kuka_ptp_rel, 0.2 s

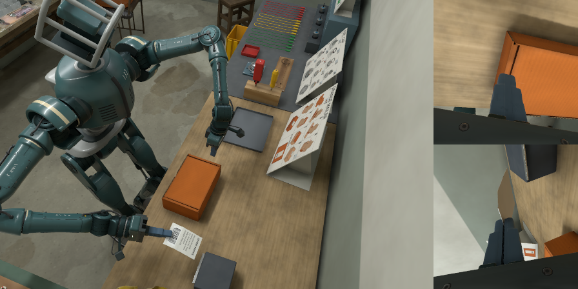R joints 84 80 -114 118 -52 -19 -134, 515 -280 159, 87 42 -24, -25 -3 -97, 0. L joints 114 26 -127 94 119 -60 59, 473 104 133, -5 -14 -99, 12 -98 13, 0. Torso joints 384. Base. Camera 804 -584 1100, -27 58 -77, 88 47 5

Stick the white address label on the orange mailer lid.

R: PTP_REL {A1 2.71, A2 -5.22, A3 -6.15, A4 7.71, A5 11.34, A6 -12.70, A7 -11.44}
R: GRIP(0.0)
L: PTP_REL {A1 -0.16, A2 -0.02, A3 -0.04, A4 -0.12, A5 -0.03, A6 0.07, A7 -0.09}
SET_torso({t1 0.9})
